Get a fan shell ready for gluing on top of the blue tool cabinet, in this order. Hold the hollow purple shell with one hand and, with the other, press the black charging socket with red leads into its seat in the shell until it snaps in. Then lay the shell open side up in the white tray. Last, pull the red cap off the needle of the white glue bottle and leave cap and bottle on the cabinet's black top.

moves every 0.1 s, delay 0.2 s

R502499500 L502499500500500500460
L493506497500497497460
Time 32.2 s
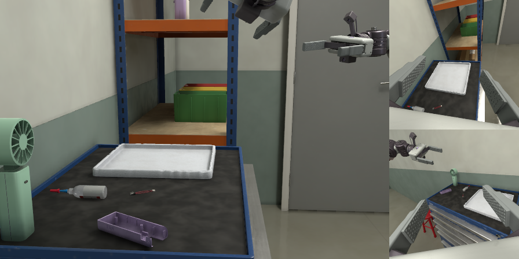C511 R584500521418507443443489581104e685539561 L518486450475529592589544510104e562490332

L480517492500491492460
R501500499 L471526488500487489460
L469530487499486488466
L470532485498486488500
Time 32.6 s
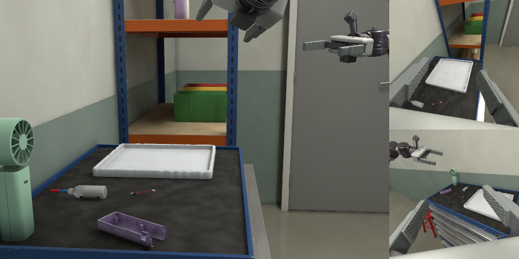C511 R584500521418507443443489581104e685539561 L513490449470531590591537517085e563490332

L472534483498485488500
L474536480498485488500
L477537479498485489500
L479538478497485489500
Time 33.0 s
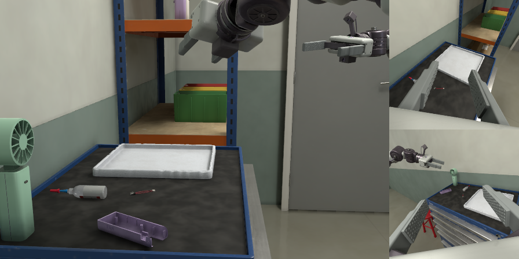C511 R584500521418507443443489581104e685539561 L499506441458540581591519538055e564489332

L480540476496485489500
L482541474496485489500
L484544472496485490500e499502500
L487544470495485490500
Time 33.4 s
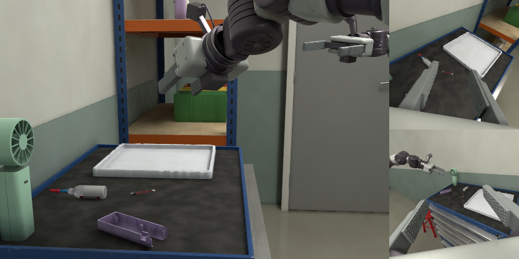C511 R584500521418507443443489581104e685539561 L491520433450549571584509553055e564489332

L490545468495485490500
L494545467494485490500
L496545466493485490500
L499544465493485491500
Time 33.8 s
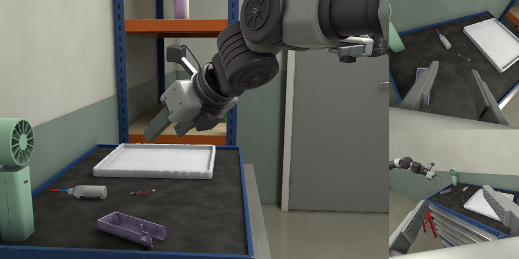C511 R584500521418507443443489581104e685539561 L486539421445561557572501569055e564489331

L502545463493485491500e497502501
L503533471494489494500e497502501
L503516485497495497500
hold
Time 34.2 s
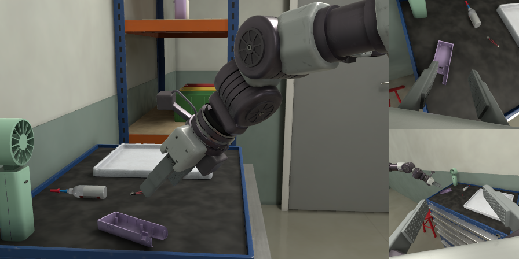C511 R584500521418507443443489581104e685539561 L485558406444573539556499583055e564488332

hold
hold
hold
hold
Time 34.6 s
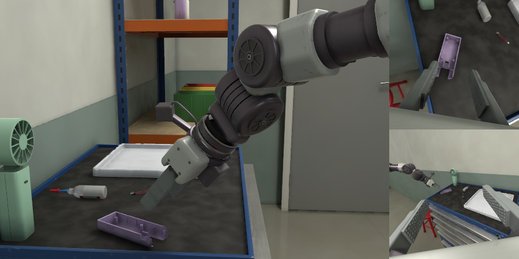C511 R584500521418507443443489581104e685539561 L485560404444574537555500584055e563488332

L502498500
hold
L502498500
hold
hold
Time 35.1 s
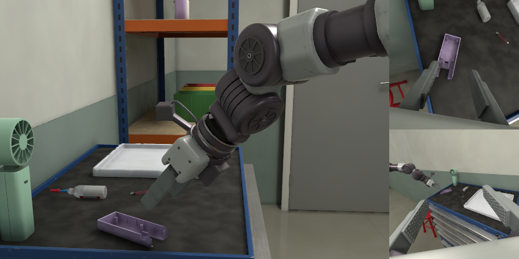C511 R584500521418507443443489581104e685539561 L486559405444574537555500584055e563488332

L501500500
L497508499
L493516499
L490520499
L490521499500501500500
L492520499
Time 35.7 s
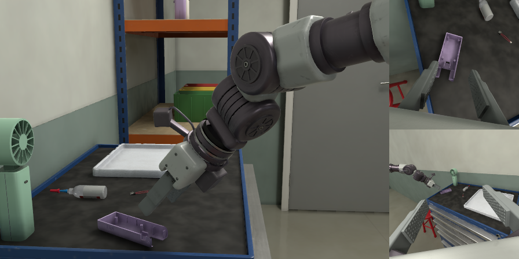C511 R584500521418507443443489581104e685539561 L484563404444574537555500584055e562489332

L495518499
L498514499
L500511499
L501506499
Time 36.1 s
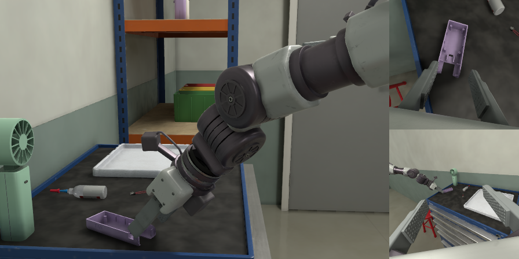C511 R584500521418507443443489581104e685539561 L480572404445574537556500583055e558492334

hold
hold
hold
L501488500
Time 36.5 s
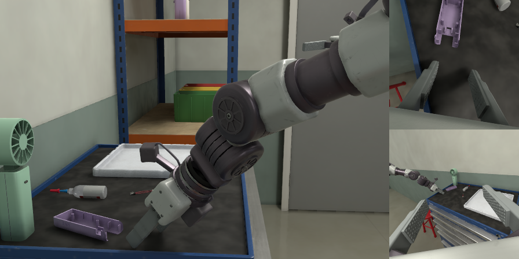C511 R584500521418507443443489581104e685539561 L479575404444574537555500583055e556493335

L498478500e503496499
L485478502499497500500e491499505
L472485505499494500500e478504512
L460491508500491500500
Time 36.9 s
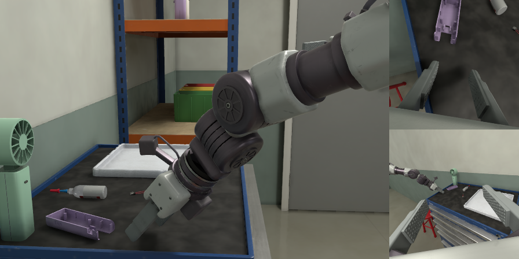C511 R584500521418507443443489581104e685539561 L479571404444574537555500583055e557492334

L458494509500490500500
L472496506500493500500
L490497503
hold
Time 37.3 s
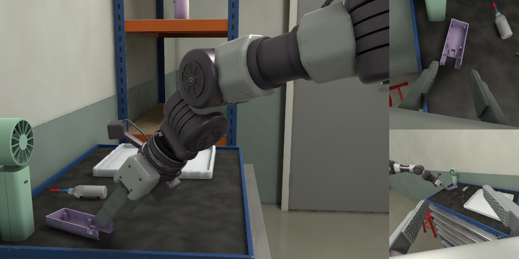C511 R584500521418507444443489581104e685539561 L464567406441575531546500589055e547494340

L503497499500500501500
hold
L498503501500501501500
L492509504500503500500
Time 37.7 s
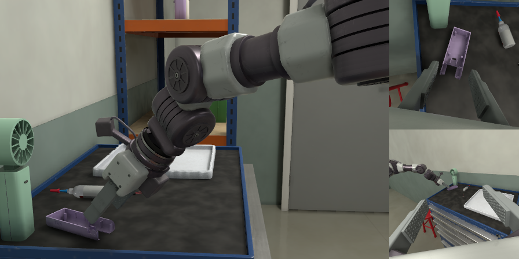C511 R584500521418507443443489581104e685539561 L462566407440575529544500590055e545494342

L490514506500504500500
L491514506500504500500
L495513503500503501500
L499511502
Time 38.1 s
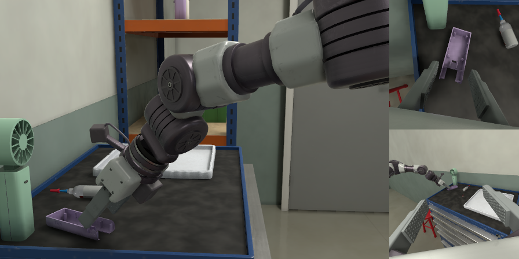C511 R584500521418507443443489581104e685539561 L459569408441574531547500588055e542495344

L501507500
L501502500
hold
hold
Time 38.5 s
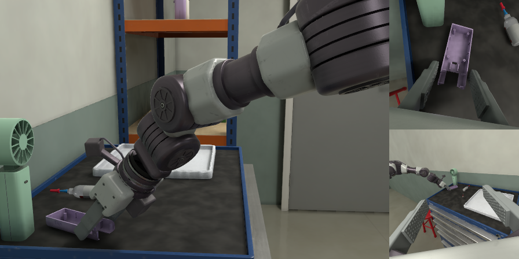C511 R584500521418507443443489581104e685539561 L457575409441574533549500587055e540496345

L502499500500500500460
L502499500500500500460
L502499500500500500460
L501499500500500500460
L501499500500500500490
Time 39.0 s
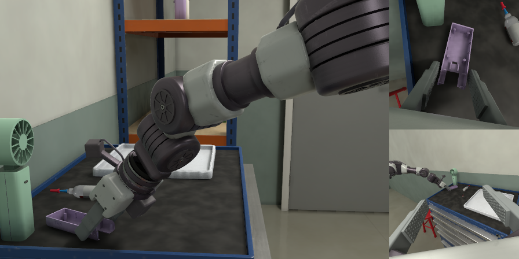C511 R584500521418507443443489581104e685539561 L457575409441574533549500587049e540496345

L501499500500500500490
L502498499500500500490
hold
hold
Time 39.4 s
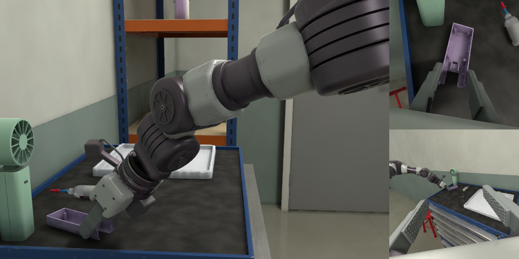C511 R584500521418507443443489581104e685539561 L457575409442574533549500587041e540496345

L501499500
hold
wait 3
R491499496503498497460 L502481501
R480500492506497494460 L504465504
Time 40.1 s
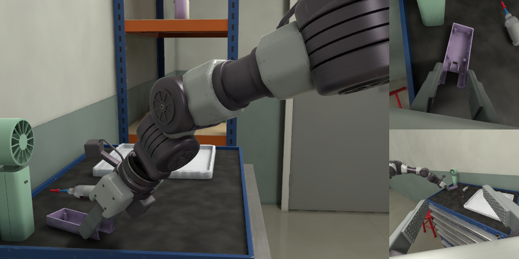C511 R584500521418507443443489581104e685539561 L457575409442574533549500587041e540496345

R474500489507496492461 L509464510500505500500
R475502489507496492500 L514475518500511500500e502501498
R475503490508496492500 L520484526500516501500e501504499
R476505490508496492500 L525490531500519501500
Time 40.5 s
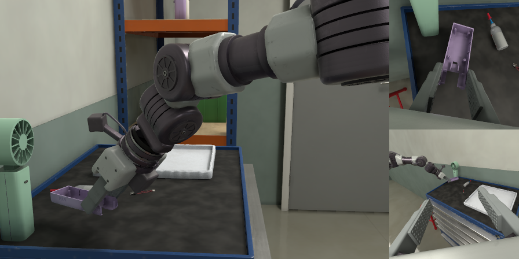C511 R575500518422518441438488578081e675532564 L459564412443574535553500585041e542494344

R476508490507496492500e469471504 L528494532500520501500
R476510491507496492500e473471502 L528494533500520501500
R476514491508497492500e474472500 L527494533500520501500
R476517491508497492500e476471499 L528494533500520501500
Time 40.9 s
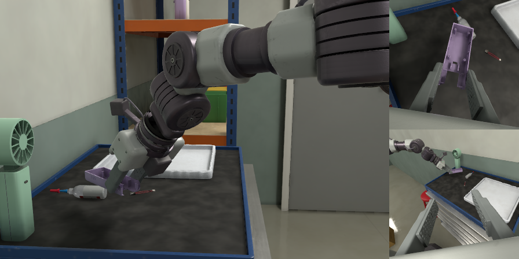C511 R563503513429535438431487572062e658518566 L470560426454574550575502566041e542495344

R477520491507496492500 L528494533500520501500
R478521492506496493500 L528494532500520500500
R479522492506497493500 L528494531500520500500
R480524493507497494500e477481493 L529494531500520501500
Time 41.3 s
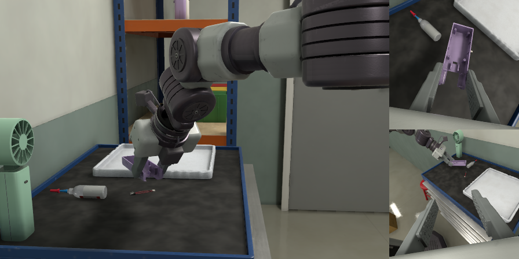C511 R553511509438548438426489566062e648509565 L480558440469573561591503542041e539496346

R482524493506497494500e478482493 L528494531500520501500
R482525493506497494500 L529494531500520501500
R482526493506497494500 L529494531500520501500
R482527494506498494500 L528495530500520501500
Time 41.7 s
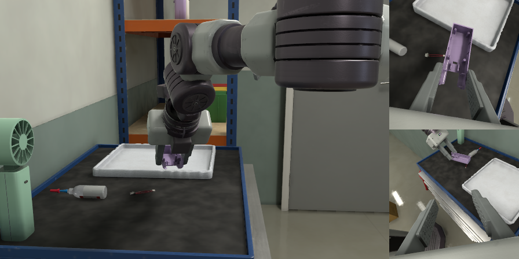C511 R545520507445558440422490562062e641503562 L490557451485573566598504518041e535497350

R484527494505498495500 L528495530500520501500
R485526493505498495500 L529494530500520501500
R486523493505498496500 L529494529500519501500
R488520492504498497500 L529494529499519501500
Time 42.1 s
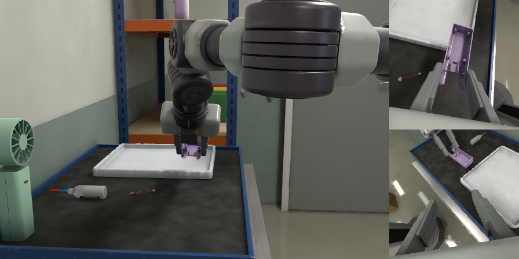C511 R537533504453567443419492558062e628501555 L502554465505573568599506487041e526499360

R491516492502499498500 L529494528499520501500
R494512492 L529494528500520500500
R495510493 L528495528500520500500e482501538
R495510492 L527495527500518501500
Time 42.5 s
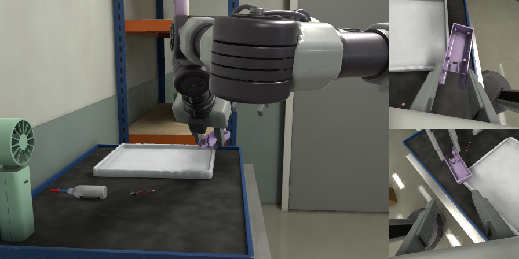C511 R532541500457571444417493556062e622501551 L513553477523574564591507460041e518502373

R495510492 L518496517500512501500
R496509491 L508498506
R498505493
hold
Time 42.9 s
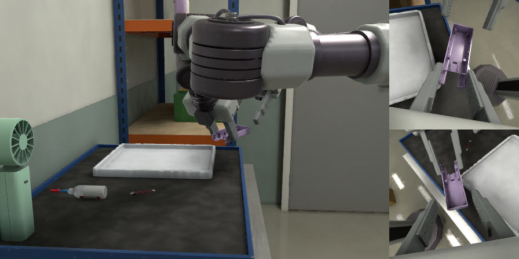C511 R529545498457571444417493556062e619504549 L520552485533574558583507444041e513501383

hold
hold
hold
hold
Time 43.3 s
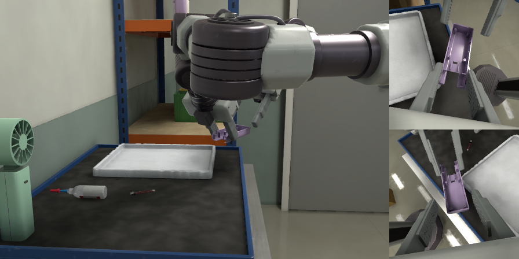C511 R529546497456571445417493556062e619504549 L520551484533574559583507445041e513501383

hold
R503498499
hold
hold
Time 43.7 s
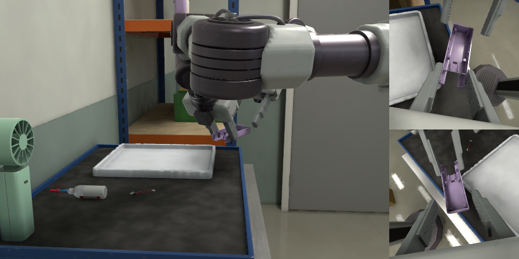C511 R529546497456571445417493556062e619504549 L520551484533574559583507445041e513501383

hold
R500503497
R498507495
R496509493501500500500
R496508494
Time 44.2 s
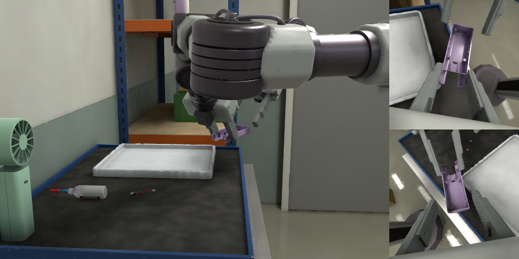C511 R529546497456571445417493556062e619504549 L520551484533574559583507445041e513501383

R496508494501500499500
R496508495
R498505496
hold
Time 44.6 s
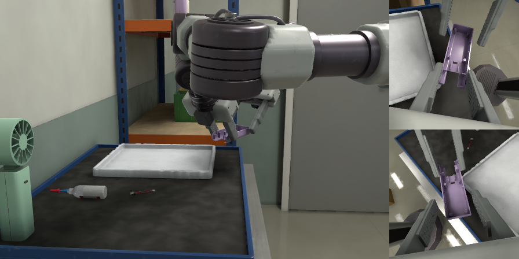C511 R526550494457572445417493556062e616506546 L520551484533574559583507445041e513501383

hold
R502499500500500500460
R502499500500500500460
R502499499500500500460
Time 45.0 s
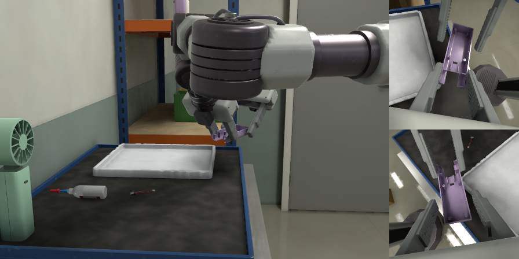C511 R526551493457572446417493556062e615506545 L520551484533574559583507445041e513501383

R502499499500500501460
R502499500500500501460
R502499500500499500460
hold
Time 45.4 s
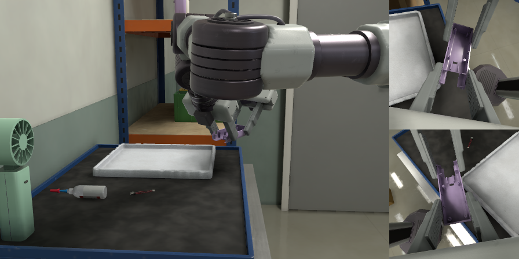C511 R525551493457572446417493556041e616506545 L520551484533574559583507444040e513501383

R502499500500500500500
L501499499500500501490
R503499500
hold
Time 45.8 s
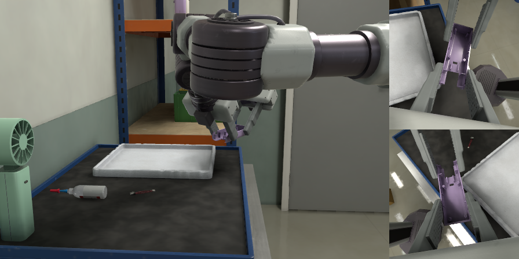C511 R525551493457572445417493556039e615506545 L520551484533574559583507444040e513501383

hold
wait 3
L501499500500500500516
hold
hold
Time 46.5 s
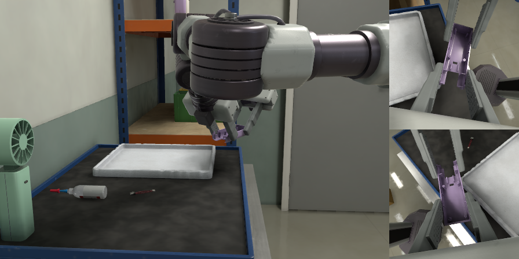C511 R525551493457572445417493556039e615506545 L520551484533574559583507444039e513501383

hold
hold
hold
hold
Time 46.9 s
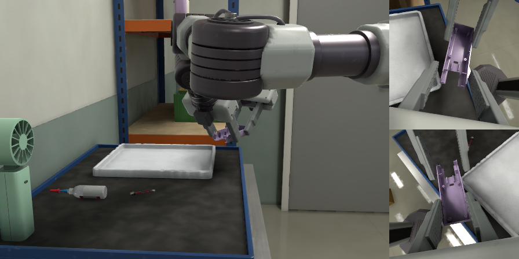C511 R526551493457572445417493556040e615506545 L520551484533574559583507444055e513501383

hold
R503497501 L496487490
R504494503 L491475482
R505493503 L487468483500498500500
R505494502 L486470493499495500485
R504496502 L482471511498489500500
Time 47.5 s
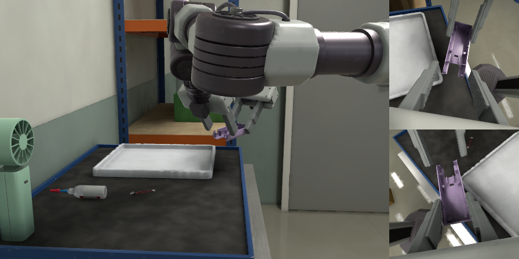C511 R526550494457572445417493556040e616506546 L517545480533574559583507445055e514500381

L480474528496484500500
L480474538496481501500e489486536
L481474539496480501500e492477536
L483474536497480502500e495474534
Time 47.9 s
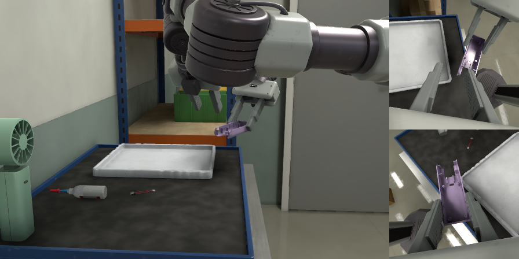C511 R527549495457572445417493556040e617505547 L507533488521576561593505462040e512494389

L485474532497480502500e498472531
L487476528498480502500e500473530
L489476525498479502500e503469527
L493478522498479502500e505468525
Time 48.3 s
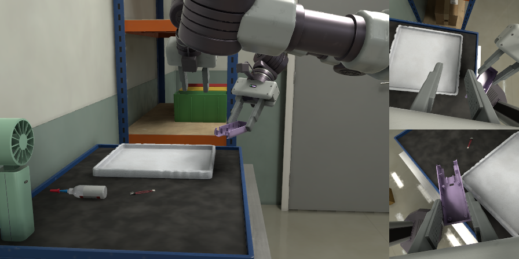C511 R527549495457572445417493556040e617505547 L501524500505579561599505486040e510486399

L495478519498479503500e508466524
L498481514499480503500e510467521
L500483510499480502500e511469519
L501485505499480502500e513469518
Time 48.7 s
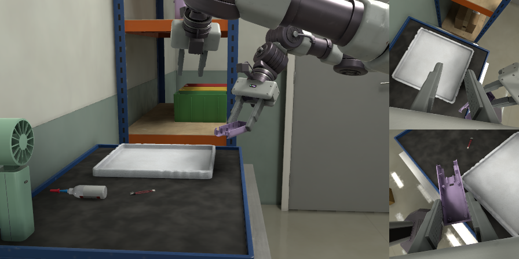C511 R527549495457572445417493556040e617505546 L497516508485580557599508515040e512473408

L503487502499480502500e515469517
L504489498500480503500e516470515
L505492496500480503500e518470515
L504496492500480502500e518472514
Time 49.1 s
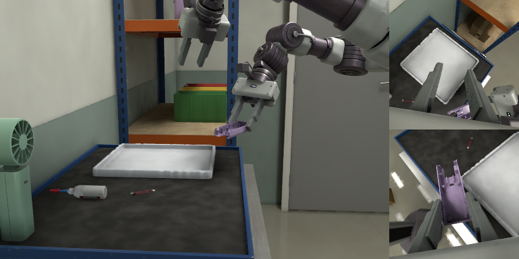C511 R527549495457572445417493556040e616505546 L497510510468580550590510542040e518460415

L504500488501480502500e516477514
L503504485501480502500e515480513
L502508483501480501500e514485514
L500511482501480501500e512489515
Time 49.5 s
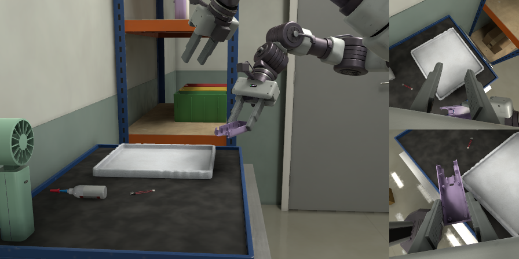C511 R527549495457572445417493556040e616505546 L498509507452579539575512565040e525448419

L499514480502480501500e511490516
L498517478502480501500e508493516
L497520476502480501500e504499517
L495524475502480501500e504501518
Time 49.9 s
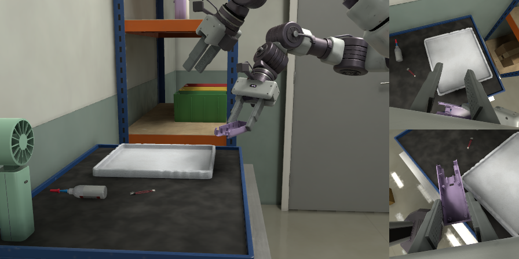C511 R527549495457572445417493556040e616505546 L497516498441577524550511586040e531441425

L492528474502480501500e502503518
L489531472502480501500e497509518
L488534471502480500500
L487536471502480500500
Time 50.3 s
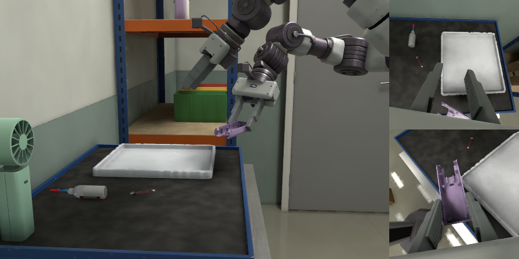C511 R527549495457572445417493556040e616505546 L494525489436576511527509596040e532442430

L486538471503480500500
L483540470503480500500
L482542470503480500500
L481544470502480500500e484531509
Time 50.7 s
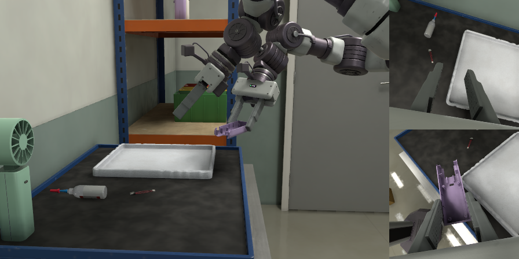C511 R527549495457572445417493556040e616505546 L487543476435576493495505600040e525452435

R502499500 L481544470502480499500e485532507
L481545470503480499500e482538501
L483541472503482500500
L489527481502489500500
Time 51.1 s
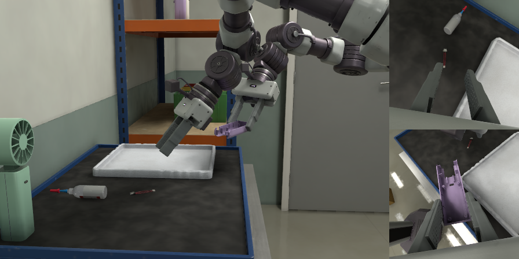C511 R527549495457572445417493556040e616505546 L479559465439577480470502596040e520461437

L497509492501496500500
hold
hold
hold
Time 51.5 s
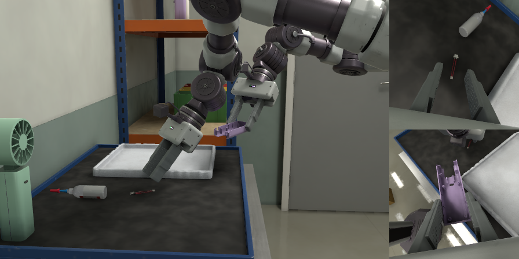C511 R527549495457572445417493556040e617505547 L475569458443578473458500591040e516471436

hold
hold
R501500499
hold
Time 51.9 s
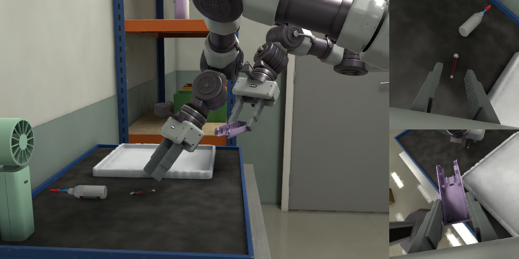C511 R527549495457572445417493556040e616505546 L475569458443578473458500591040e516471436

R502499500
hold
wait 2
L498510500500499500474
L496520499
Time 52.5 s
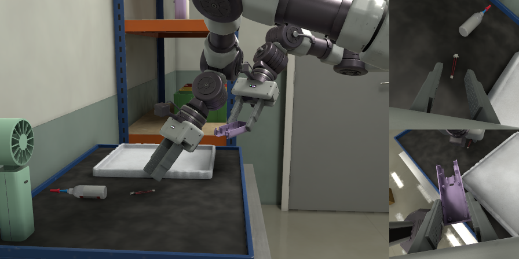C511 R527549495457572445417493556040e616505546 L475569458443578473458500591040e516471436

L497522499
L499516499
L501508500
hold
